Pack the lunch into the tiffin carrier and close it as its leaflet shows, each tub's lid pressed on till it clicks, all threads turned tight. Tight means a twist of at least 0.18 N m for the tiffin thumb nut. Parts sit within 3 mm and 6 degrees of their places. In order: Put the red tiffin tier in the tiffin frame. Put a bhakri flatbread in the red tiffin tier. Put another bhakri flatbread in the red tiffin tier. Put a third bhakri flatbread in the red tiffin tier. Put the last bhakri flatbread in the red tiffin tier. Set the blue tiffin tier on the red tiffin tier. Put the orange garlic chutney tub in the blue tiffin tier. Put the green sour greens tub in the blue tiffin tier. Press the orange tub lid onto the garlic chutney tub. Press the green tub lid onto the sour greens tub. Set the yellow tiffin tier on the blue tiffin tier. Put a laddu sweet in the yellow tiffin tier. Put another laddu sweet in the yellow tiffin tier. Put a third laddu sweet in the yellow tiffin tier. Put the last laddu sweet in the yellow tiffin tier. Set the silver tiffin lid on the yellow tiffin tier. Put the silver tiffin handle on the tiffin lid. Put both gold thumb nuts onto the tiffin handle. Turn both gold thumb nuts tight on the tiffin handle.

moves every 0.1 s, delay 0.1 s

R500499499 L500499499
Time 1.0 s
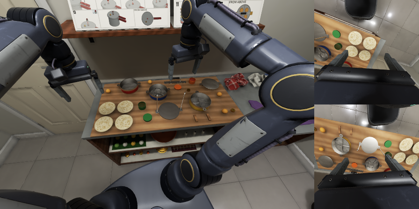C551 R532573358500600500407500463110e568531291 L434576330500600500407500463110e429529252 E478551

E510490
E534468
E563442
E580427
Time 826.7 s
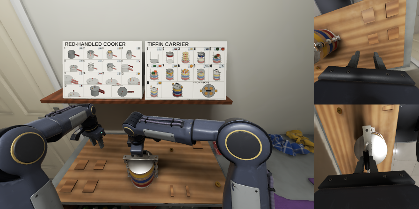C531 R483622342499598519500519402015e552546298 L422625356500600500406500533042e434541283 E500531

R501508499
Re501503505
R501501499
hold
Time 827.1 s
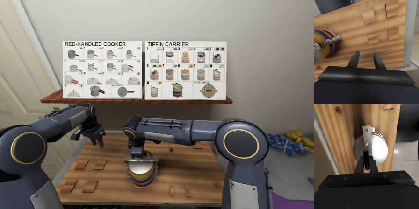C531 R483624342499598519500519402015e552546299 L422625356500600500406500533042e434541283 E500531

hold
R501500499
R501501500500501500500
R501503500
R500503499
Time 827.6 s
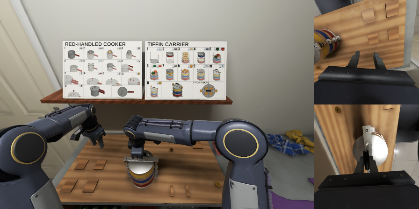C531 R483625342499598519499519402015e552547299 L422625356500600500406500533042e434541283 E500531

R501504499
R501504499
hold
hold
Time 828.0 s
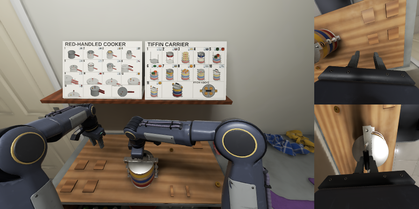C531 R482626343498598519499519402015e552547300 L421625356500600500406500533042e433541283 E500531

L500499499500499500500
hold
L501499499
hold
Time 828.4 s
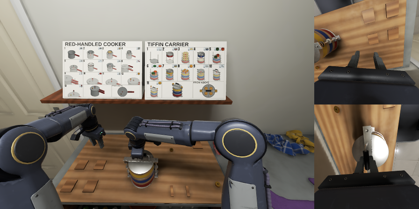C531 R483626343499598519499519402015e552547300 L422625356500600500405500533042e434541283 E500531

hold
R501500498
R501500498500499499500
R501500498500498499500
R500499498500497500500
R500499498
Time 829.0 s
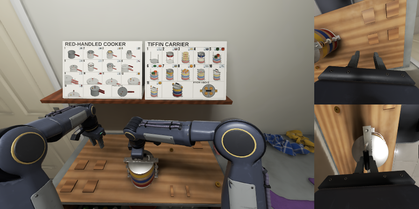C531 R483626342500598519501519402015e552547300 L422625356500600499405500533042e434541283 E500531

hold
R500500499500501500500
hold
R501501499
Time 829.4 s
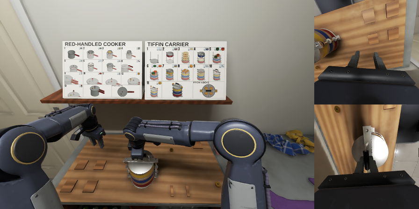C531 R482626342500598519500519402015e551547300 L422625356500600500405500533042e434541283 E500531

hold
hold
R501501499500500501515
hold
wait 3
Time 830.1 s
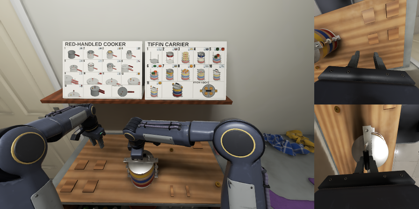C531 R482627342500598519500519402024e551547300 L422625356500600500405500533042e434541283 E500531

hold
hold
R501499499
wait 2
R501488499 L512504502500496500500
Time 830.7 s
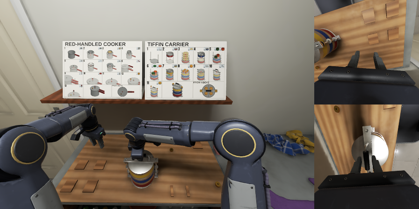C531 R483627342499598519500519402030e551547300 L422625356500600500405500533042e434541283 E500531

R501476499499500500500 L524509505500491500500
R503469499498499500500 L539515509500487501500e519502514
R507472498498497500500 L546519511500485501500e524504517
R520486497498494500500 L551520512501484500500e526506519
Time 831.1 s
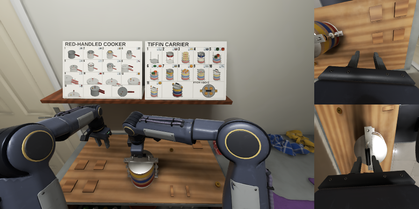C531 R483619342499598518501518402030e553546298 L430629359500600499402500522042e438541287 E500531

R532502494498492500512 L553520512501484500500
R543515494498492500500 L554518512500484500500
R549521493498492500500 L555518513500483500500
R550523493498493500500 L554517513501483500500
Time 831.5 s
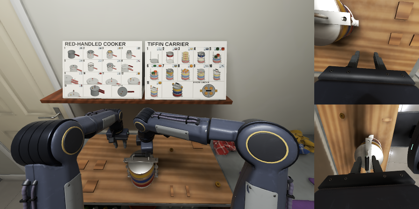C531 R497619341497599514512514402030e566543292 L455639365499600499400499495042e452545297 E500531

R549524492498493499500 L554516513501482500500
R549525493498492499500 L554517512500482499500
R548525493498492499500 L552517513500482499500
R547525493498492499500 L551518513501482500500
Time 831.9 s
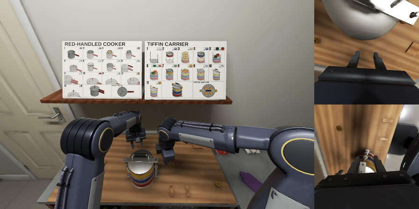C531 R518630338497599511523512403042e578542285 L477646371500600499405499470042e467552304 E500531

R547525492498492499500 L552518512501482500500
R547524493498492499500 L552518512500483499500
R548524493498492499500 L552517513500484499500
R549524493498492499500 L553517513501484500500
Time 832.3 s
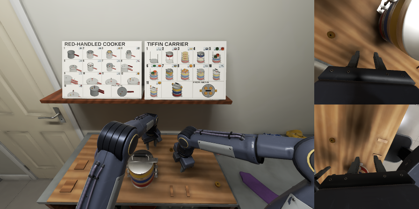C531 R538641336497600508535508407042e585542279 L499654377500600499416500446042e482563310 E500531

R548523493498492499500 L551516512501484500500
R550523493498491499500 L551517512500483500500
R549521493498492499500 L546516512500484499500
R549521493499492498500 L534514508501487499500
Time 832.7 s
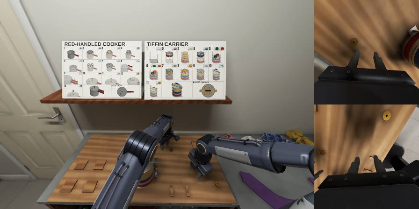C531 R559651333496600504546505411042e590544276 L521661383499600499431499428042e494580315 E500531

R549521493499492498500 L521510505501490499500
R548521493498492498500 L509505502
R544521493498492498500 L502501500500498500500
R535518494499492498500
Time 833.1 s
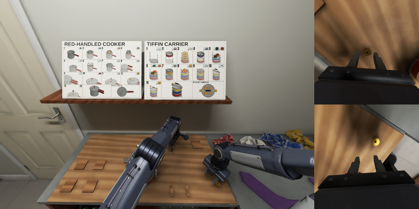C531 R579660331498600501556502417042e596547276 L529665385500600500440500420042e497586317 E500531

R523514496499494499500
R511508498
R503502499500499499500
hold
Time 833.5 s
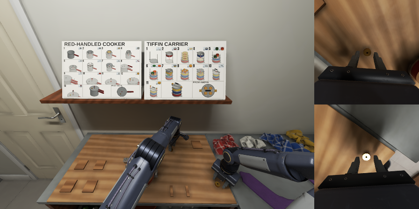C531 R588666330499600500562500421042e598549277 L529665385499600500440499420042e497586317 E500531

hold
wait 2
L498499500
R498498500
hold
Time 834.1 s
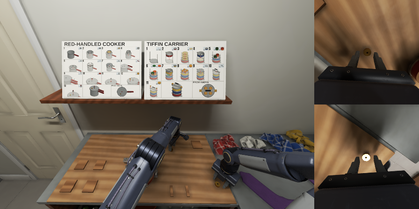C531 R588665330500600500562500421042e598549278 L529665385499600500440499420042e497587317 E500531

L498499499
hold
L499499499
R498502498 L499501498
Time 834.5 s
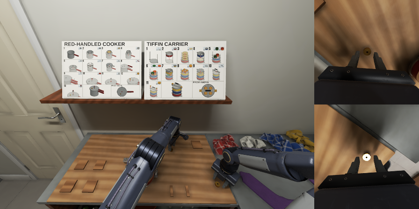C531 R588665330500600500562500421042e598549277 L529665385499600500440499420042e497586317 E500531

R497506498 L499506497501500499500
R497508498 L498508497
R498508499 L499507498
R499508499 L499508499
